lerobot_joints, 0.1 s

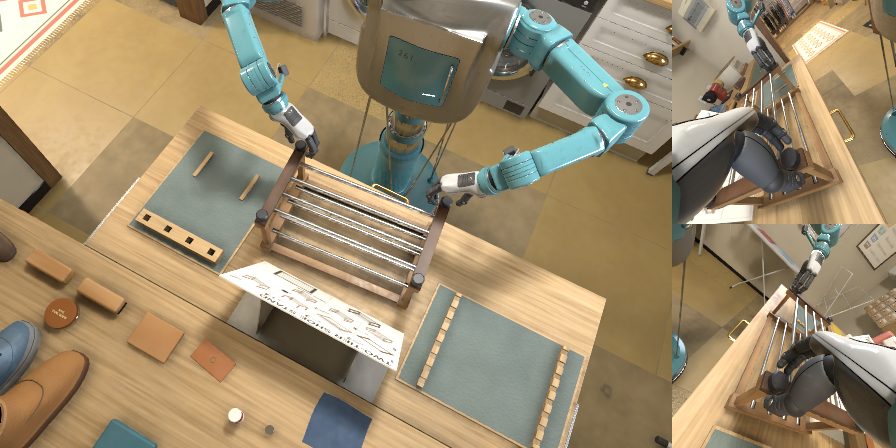R joints 103 57 -101 100 117 -55 -41, 476 -203 200, 0 1 -100, 25 97 1, 44, tips 15 18 124, 24 76 125, 7 77 126. L joints 104 57 -100 101 116 -56 -40, 475 201 204, 1 1 -100, -24 97 0, 45, tips 15 -17 124, 24 -76 126, 7 -77 125. Torso joints 345. Base. Camera 1139 114 1271, -41 -12 -90, -39 92 5
{"right_j1.pos": 103.3, "right_j2.pos": 56.9, "right_j3.pos": -100.5, "right_j4.pos": 100.3, "right_j5.pos": 117.3, "right_j6.pos": -55.1, "right_j7.pos": -40.8, "right_grip.pos": 46, "right_thumb_x.pos": 14.6, "right_thumb_y.pos": 17.5, "right_thumb_z.pos": 124.3, "right_index_x.pos": 23.9, "right_index_y.pos": 76.4, "right_index_z.pos": 125.1, "right_middle_x.pos": 6.6, "right_middle_y.pos": 76.8, "right_middle_z.pos": 125.6, "left_j1.pos": 103.5, "left_j2.pos": 56.6, "left_j3.pos": -99.7, "left_j4.pos": 101.0, "left_j5.pos": 115.9, "left_j6.pos": -55.6, "left_j7.pos": -39.6, "left_grip.pos": 46, "left_thumb_x.pos": 15.3, "left_thumb_y.pos": -17.0, "left_thumb_z.pos": 124.4, "left_index_x.pos": 24.2, "left_index_y.pos": -76.4, "left_index_z.pos": 125.7, "left_middle_x.pos": 6.7, "left_middle_y.pos": -76.8, "left_middle_z.pos": 125.3, "t1.pos": 345.5, "forward.pos": 0.0, "left.pos": 0.0, "turn_left.pos": 0.0}

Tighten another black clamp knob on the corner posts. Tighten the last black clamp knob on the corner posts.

{"right_j1.pos": 105.0, "right_j2.pos": 56.8, "right_j3.pos": -102.4, "right_j4.pos": 100.5, "right_j5.pos": 118.2, "right_j6.pos": -54.4, "right_j7.pos": -41.2, "right_grip.pos": 46, "right_thumb_x.pos": 15.2, "right_thumb_y.pos": 17.4, "right_thumb_z.pos": 124.1, "right_index_x.pos": 23.9, "right_index_y.pos": 76.8, "right_index_z.pos": 125.0, "right_middle_x.pos": 7.2, "right_middle_y.pos": 77.1, "right_middle_z.pos": 125.4, "left_j1.pos": 109.2, "left_j2.pos": 59.4, "left_j3.pos": -106.5, "left_j4.pos": 108.8, "left_j5.pos": 105.1, "left_j6.pos": -46.9, "left_j7.pos": -16.9, "left_grip.pos": 39, "left_thumb_x.pos": 15.3, "left_thumb_y.pos": -21.0, "left_thumb_z.pos": 124.4, "left_index_x.pos": 24.2, "left_index_y.pos": -71.4, "left_index_z.pos": 125.7, "left_middle_x.pos": 6.7, "left_middle_y.pos": -72.8, "left_middle_z.pos": 125.3, "t1.pos": 344.7, "forward.pos": 0.2, "left.pos": -0.2, "turn_left.pos": 0.0}
